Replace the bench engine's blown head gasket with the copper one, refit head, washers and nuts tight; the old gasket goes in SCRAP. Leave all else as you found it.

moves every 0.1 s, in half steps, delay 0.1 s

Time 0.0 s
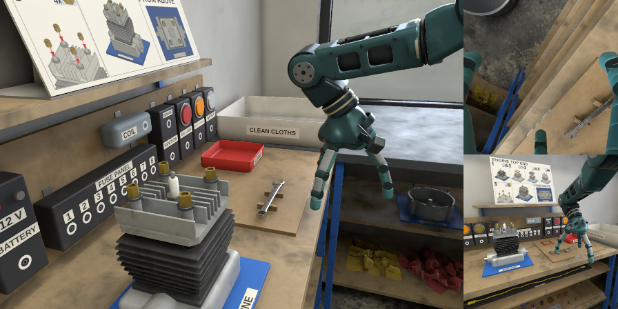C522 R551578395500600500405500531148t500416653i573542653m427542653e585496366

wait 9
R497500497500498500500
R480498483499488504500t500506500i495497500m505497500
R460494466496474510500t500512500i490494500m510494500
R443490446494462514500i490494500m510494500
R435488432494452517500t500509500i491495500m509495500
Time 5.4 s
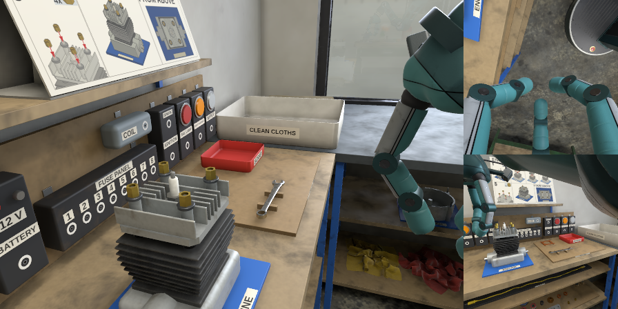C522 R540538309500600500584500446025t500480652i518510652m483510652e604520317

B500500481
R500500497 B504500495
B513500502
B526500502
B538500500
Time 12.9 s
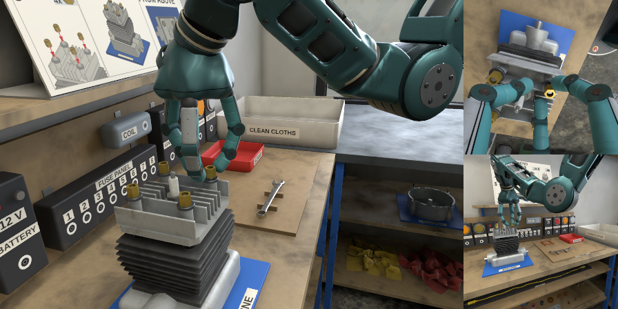C522 R489544354500600500581500442026t500480652i519511653m481511653e557521360

R540502500i499499499
R547504479
R535500467m509495497
R510496462m504498498
R479500468m501500500
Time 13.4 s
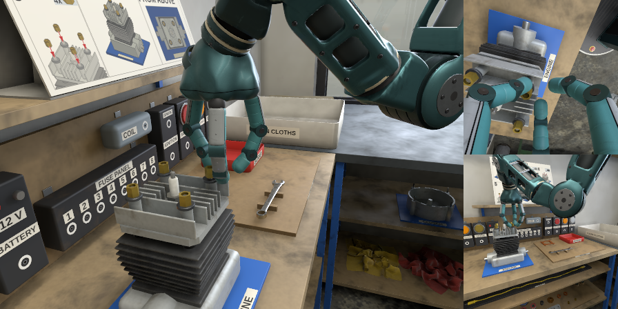C522 R496544349500600501581501441027t500475654i517510652m483510652e561523359

R457502469
R450502482t500507498i501500501
R460500506
R482496533t500501500
R496498552
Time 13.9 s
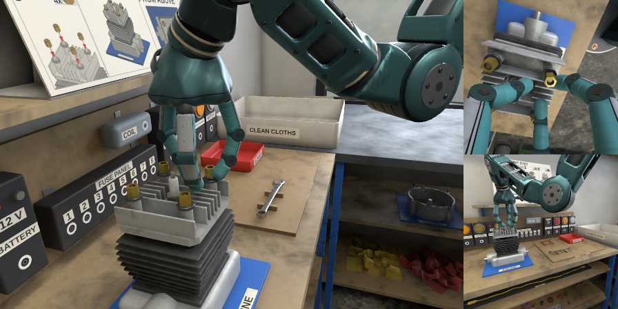C522 R488544349500600501581500442028t500480652i523513654m482510653e555520358

R510500552t500499500i493496497
R528502531
R540502500i499499499
R548504477m506497497
R537500466m509495496
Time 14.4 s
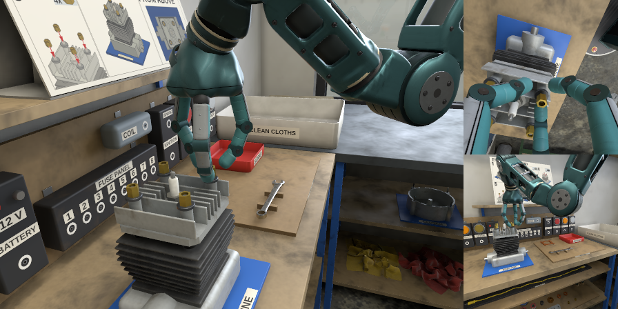C522 R494545352500600500581500442027t500479652i517510652m479512654e561524360

R510496462m504498498
R479500468m501500500
R457502469t500505499
R452502483t500507498
R460500506t500505499
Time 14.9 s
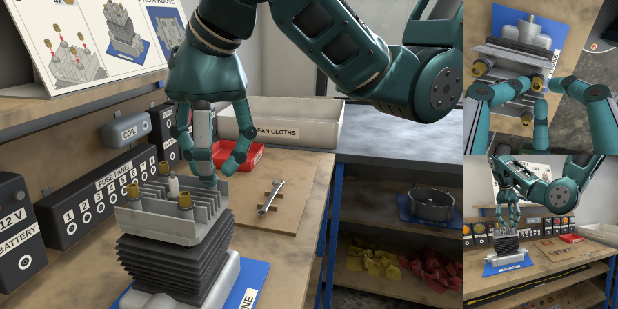C522 R489545346500600500581500442025t500479653i518510652m482510652e557521357

R482496533t500501499
R496498552t500499500i495497499
R511500551i493496498
R528502531
R540502500i499499500
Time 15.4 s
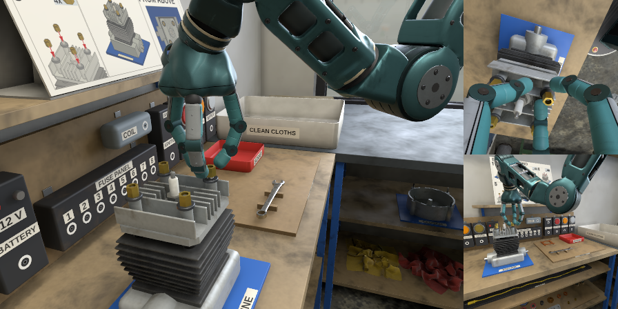C522 R490544355499600499581500442029t500479652i518510652m477514654e558522361

R545504480
R520500477m509495497
R483496483m504498498
R475500492m501500500
hold
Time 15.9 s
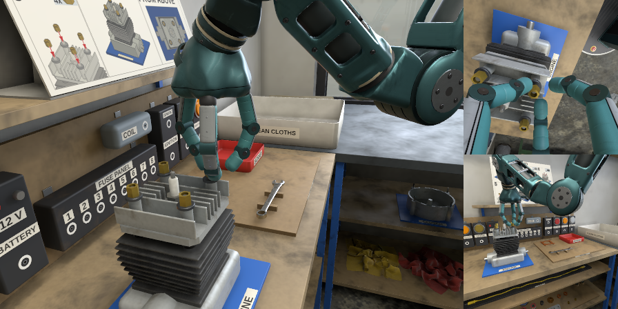C522 R492544350500600500581500442024t500479652i518510653m483510652e558522359

hold
R501498499
hold
hold
R500500503
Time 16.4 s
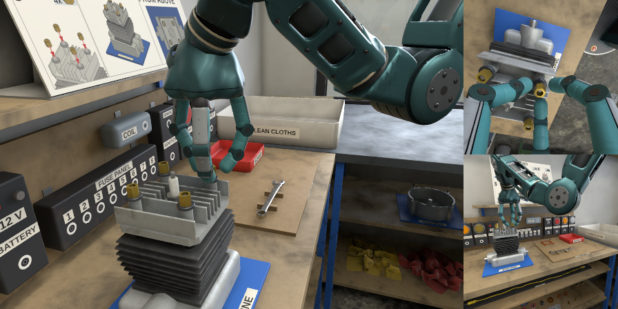C522 R492544350500600500581500442025t500479652i518510653m482510653e558522359

R500500503
hold
hold
R520500508
R534500511
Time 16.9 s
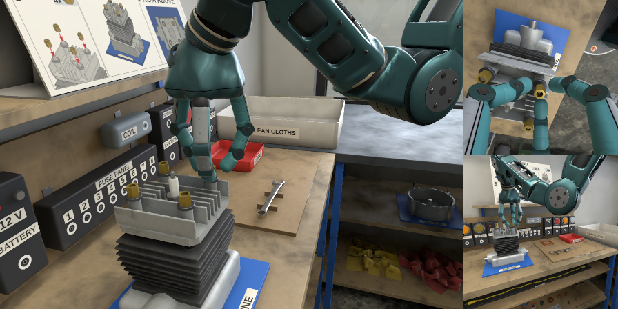C522 R493544351500600500581500442025t500479652i518510653m482510653e559523359

R524500493
R503500469
R480500466
R462500468
R455500483t500507498
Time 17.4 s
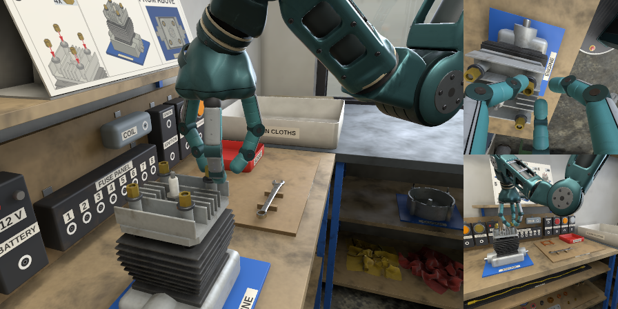C522 R492544347500600500581500441027t500476653i518510653m482510653e558521357

R460500509
R477498534t500501500
R494498551
R514500548i493496497
R533502530
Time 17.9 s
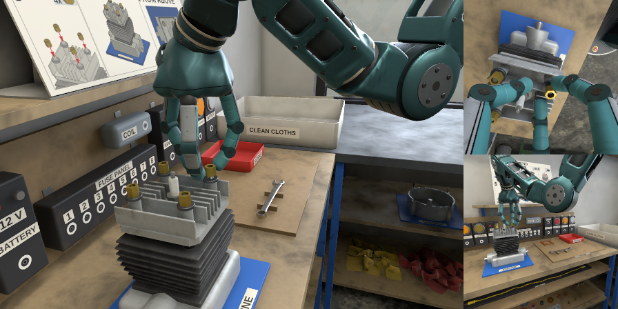C522 R489544354500600500581500442026t500480652i518511653m481511653e557521360

R540502500i499500499
R548502480i501500500
R535498467m509495497
R508498463
R479502468m501499500
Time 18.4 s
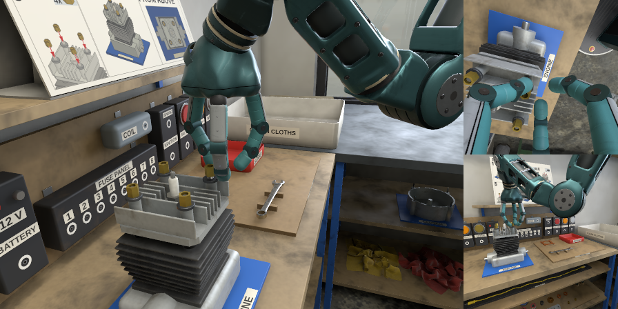C522 R497544350500600501581501441026t500477653i518510652m483510652e561523359

R457502469
R448500479t500505498m499501500
R458500503t500505498
R482498530t500501500
R497498551i495497499
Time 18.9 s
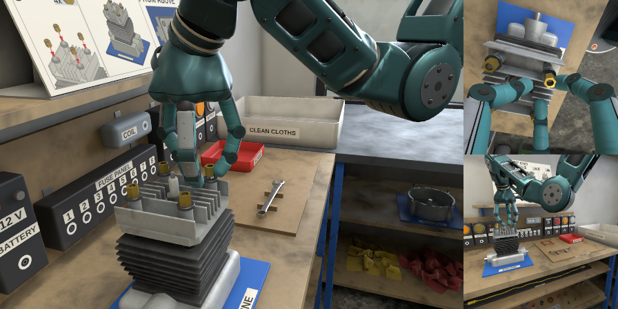C522 R488544349500600501581500442028t500480652i523513654m482510652e555520358

R513500552i493496498
R530502532t500499500
R541502501i499499500
R548504480m508495498
R534500466m510494497
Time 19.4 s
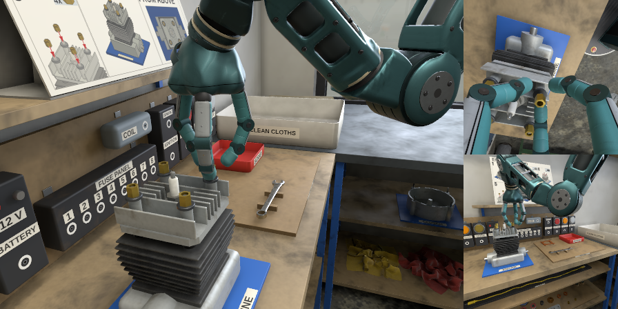C522 R494544353500600500581500442027t500479652i518510652m479512653e561524360

R508498460m504498499
R479500468m501500500
R457502472t500503499
R450504482t500506498
R460502506t500504499
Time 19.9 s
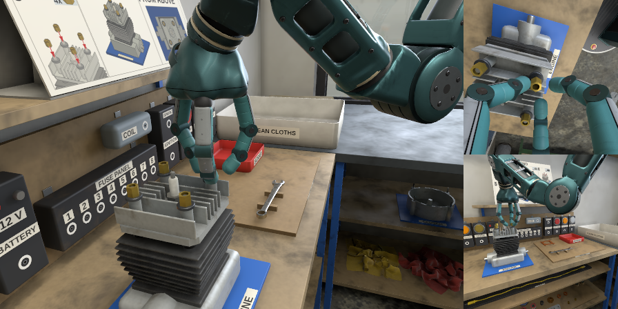C522 R489544347500600500581500442025t500479652i518510653m483510652e557521357

R482496533t500501500
R497496548
R510500532t500499500i493496497
R523504500
R518502484i499499499
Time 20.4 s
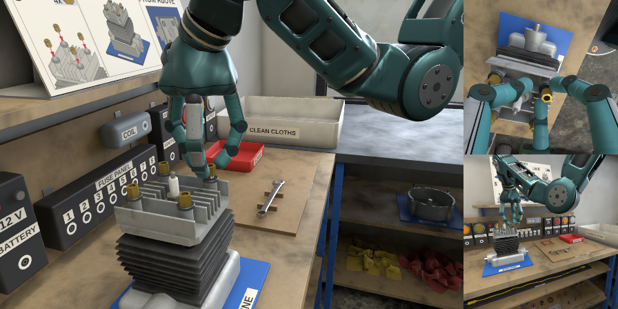C522 R490544352500600499581500442025t500479652i517510652m482511653e557522359

hold
R506498494i501500501
hold
hold
hold
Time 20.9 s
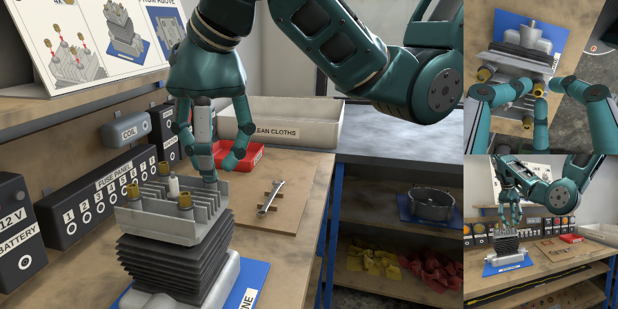C522 R492544351500600500581500442025t500479652i518510653m482510653e558522359

R497500500
R496500499
hold
hold
R499502501
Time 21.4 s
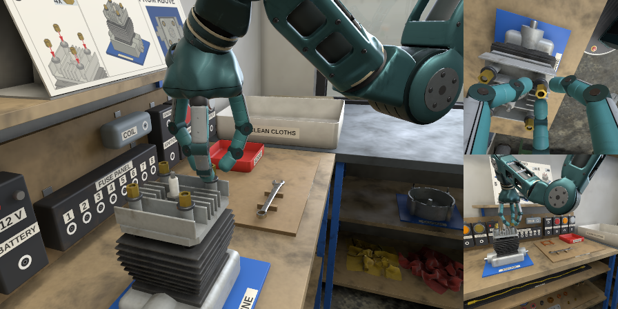C522 R491544350500600500581500442025t500479652i518510653m482510653e558522359

hold
R500500500t500502500i497498500m503498500
R501498499500492500500t500504500i495497500m505497500
R501498499500482500500t500504500
R500498500500478500500t500504500i495497499m505497499
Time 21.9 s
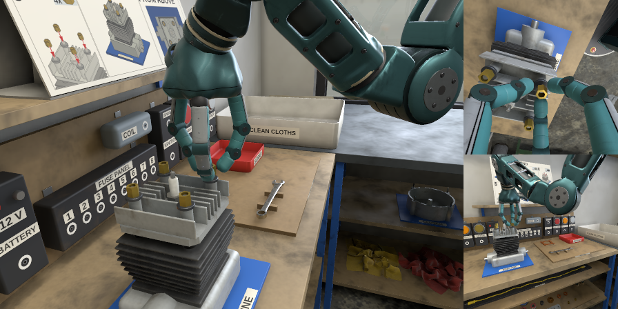C522 R491544350500600500585500447017t500482652i514508653m486508653e558522359

R499498501500480500500t500504500i495497499m505497499
R500500503500488500500t500504500i495497500m505497500
Rt500504500i499500500m501500500
R500500500t500505500m500500499
Rt500501500i498499499m503498499
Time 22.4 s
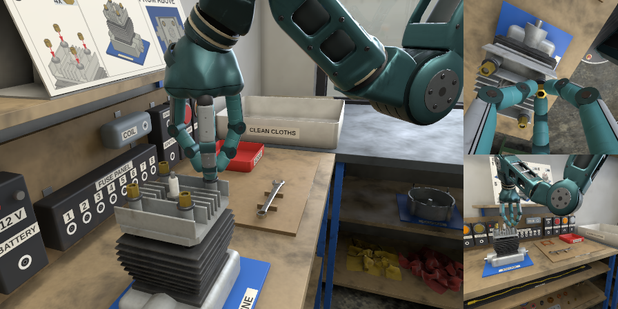C522 R491544350500600500590500456011t500487653i512507653m487507653e559522360

Rt500509495i484491491m517490491
Rt500519488i472484480m529484480
Rt500526482i465480470m536480469
Rm535480470
Rt500520487i472484478m529484477
Rt500517490i475486482m526485481
hold
R500496500
R500494500
R499492501t500519488i473485480m528485479
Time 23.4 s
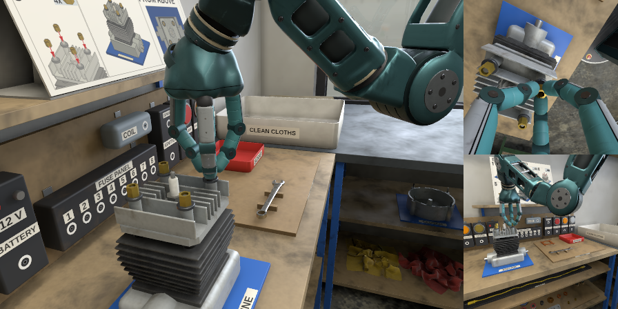C522 R491544350500600500590500456007t500489652i510506652m489506653e559522360

R500480500t500521486i470483476m531483476
R500470500t500524484i467482473m533481472
R501480501t500521487i470483477m531483476
Rt500517490i474486482m526486481
Rm526486481
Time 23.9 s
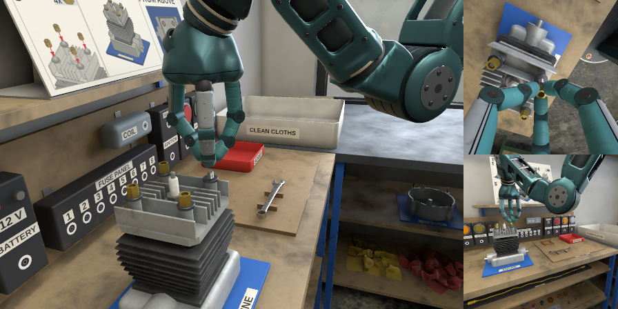C522 R491539350500600500590500456007t500489651i510506652m489506653e557521359

Ri474486481m526486481
Ri474486481m526486481
hold
R503500500
R503498497
R503498497
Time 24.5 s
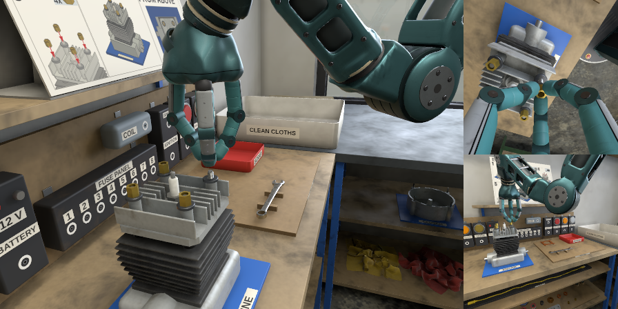C522 R491540350500600500590500456007t500489651i510506652m489506653e557521359

hold
hold
R500494523500502500500i474486481m527486481
R499488547500506500500i474486481m527486481
R500494574500510500500i474486481m527486481
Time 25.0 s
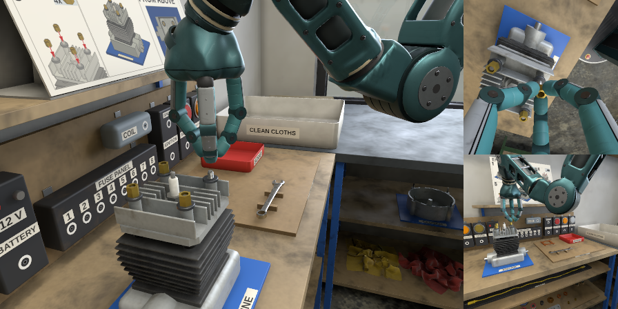C522 R491538355500600500589500454007t500489651i510506652m489506653e557521361

R502510592500512500500i474486481m527486481
R506532599500514500500i474486481m527486481
R509550590500514500500i474486481m527486481
R510568575500514500500i474486481m527486481
R510580561501514501500t500518489i472485479m528485479
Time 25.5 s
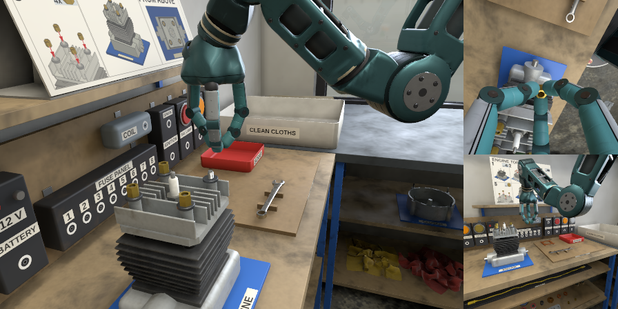C522 R493548378500600499582499443007t500489651i510506652m489506653e563525371

R510592544501514501500t500521487i470484476m531484476
R507600530501514501500t500523485i467482472m534482472
R504604518501514501500t500524484i466482470m535482470
R503606508501514501500i466482471m535482470
R500606503501514501500i466482471m535482470
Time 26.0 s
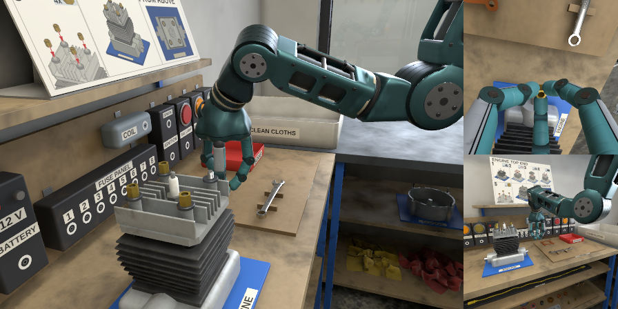C522 R495575386500600500574500433006t500489651i510506652m489506653e573529373

R500600500500514500500i466482471m535482470
R500576500i466482471m535482470
R500548500i466482471m535482470
R500528500i466482471m535482470
R500518500t500519488i471485478m530485477
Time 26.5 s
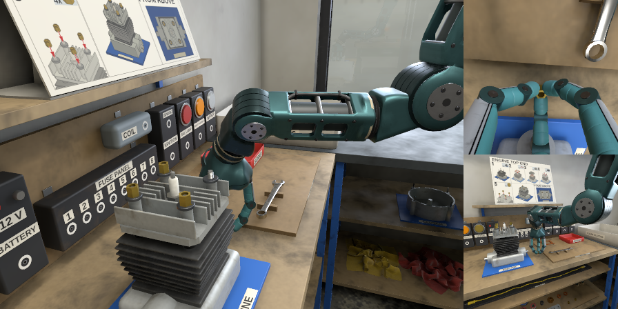C522 R495594387501600500570499428006t500489651i510506652m489506653e573529373

R499508499t500516491i474487482m527487481
Ri474487482m527487481
Rt500517490i474487481m527487481
Ri474487481m527487481
Rt500513493i480490487m521490487
Rt500505498i493496497m508496497
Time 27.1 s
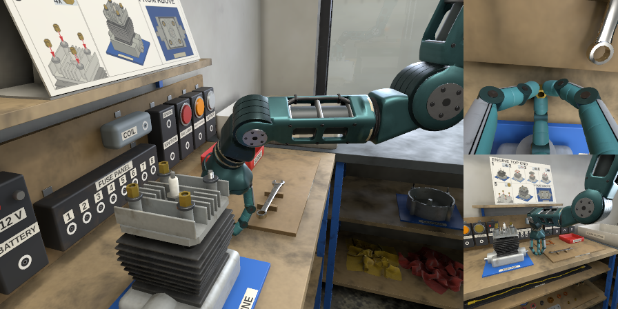C522 R495595386500600500570500428007t500489651i510506652m489506653e573529373

Rt500499500i501500500m499500500
Rt500499500
Rt500498499i501501499m498501499
Rt500498499i501501499
R500500500t500494500i505503500m494503500
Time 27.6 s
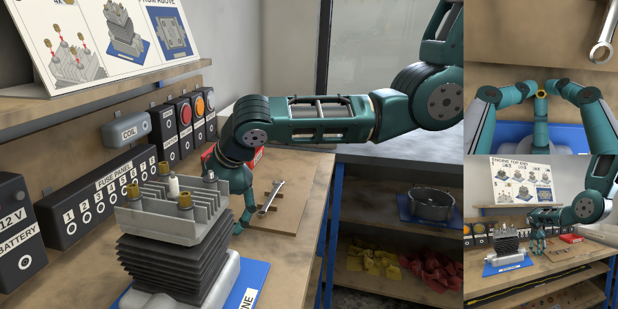C522 R495595386500600500570500428012t500486651i512507652m487507652e573529373

R500490500t500493501i507504500m493504500
R500476500t500495501i505503500
R500452500m498501500
R499430499
R497412497500502500500
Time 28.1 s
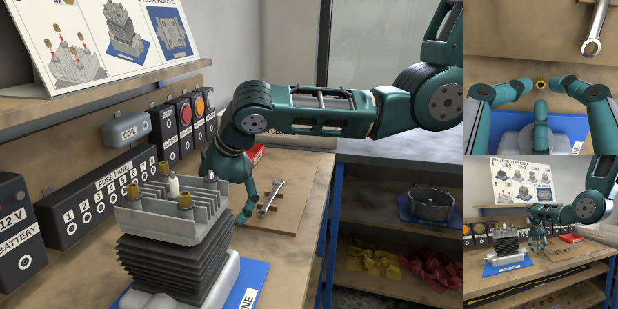C522 R495585386500600500570500428025t500480652i518510652m481511652e573529373

R496398496
R494392494500502500500
R490394490500504500500
R482396482500508500500
R474402472500512497500
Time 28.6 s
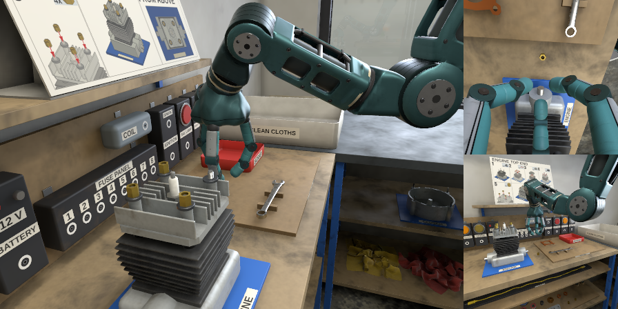C522 R492554383499600500566501425025t500480652i518510652m482510652e565526372

R463414455500516497500
R455426441499520499500
R450444428499524499500
R447462420500528500500
R447480411501532499500
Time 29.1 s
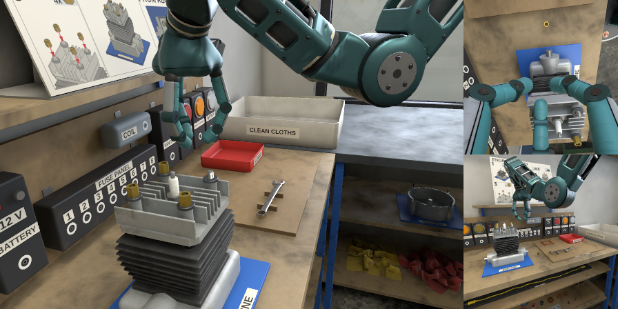C522 R479539365500600500548500412025t500480652i518510652m482510652e546515363

R450492405500534500500
R456498403500536500500
R463502407500536500500
R473506425499532501500
R483512449499524501500
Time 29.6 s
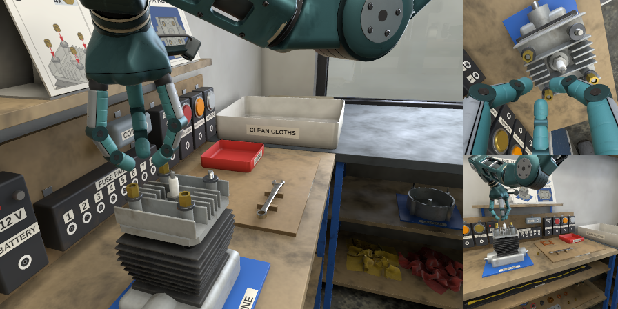C522 R469539343500600501520500402025t500480652i518510652m482510652e532497348

R493510476
R499502493
hold
R500500500500502500500
R500502500500502500500
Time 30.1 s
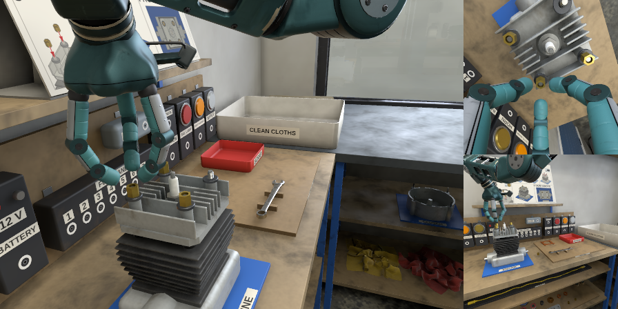C522 R468540340500600500515500401025t500480652i518510652m482510652e531494346

R500500500
hold
R501502501
R501512501
R500522500
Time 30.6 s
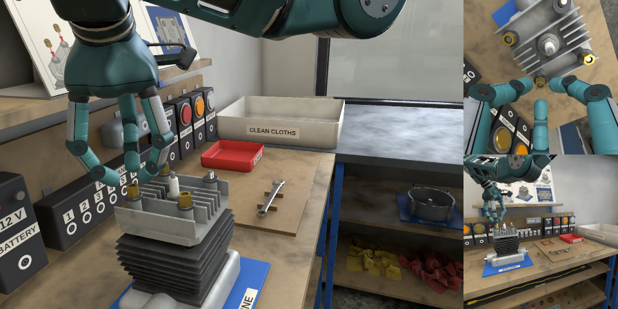C522 R468542340500600500514500401025t500480652i518510652m482510652e531495346

R500526500
R503522497
R518512493
R530504487
R510500479
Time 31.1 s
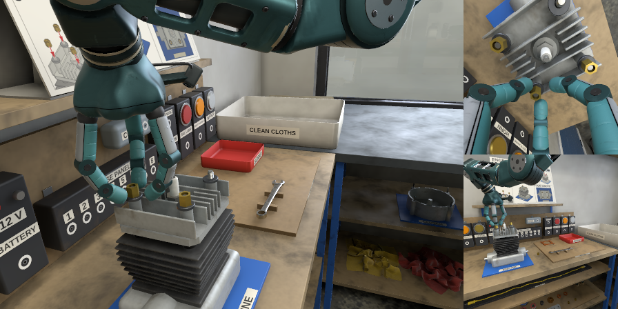C522 R471546338500600500514500401025t500480652i518510652m482510652e534498346

R480498475
R460498489
R452500503499498501500
R462500521t500507498
R483500537
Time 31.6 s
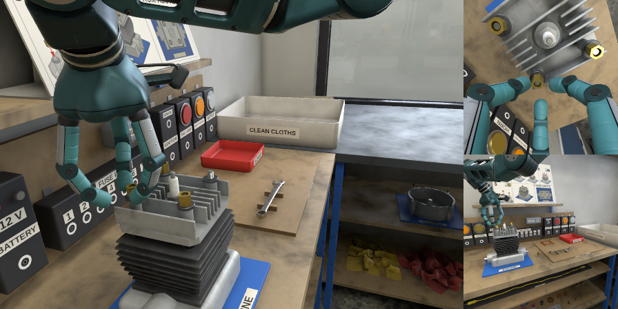C522 R464546338500600500515500401026t500479652i518510652m482510652e528489345

R510498541t500501500
R534500542t500499500i496497499
R542500525t500499500i493496498
R540500500i496498499
R528502472i499499500
